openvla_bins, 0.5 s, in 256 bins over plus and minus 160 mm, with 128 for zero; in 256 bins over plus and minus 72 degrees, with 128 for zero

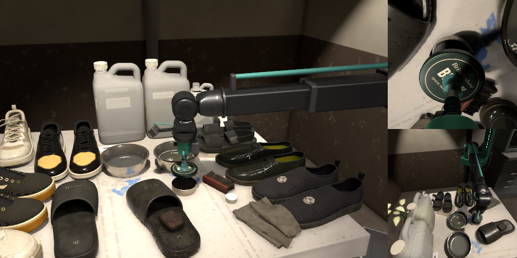R -28 114 945, -2 91 42, 7 -42 91, 0. Camera 573, 2 -91 -42

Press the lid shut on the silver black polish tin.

128 153 139 128 128 128 0
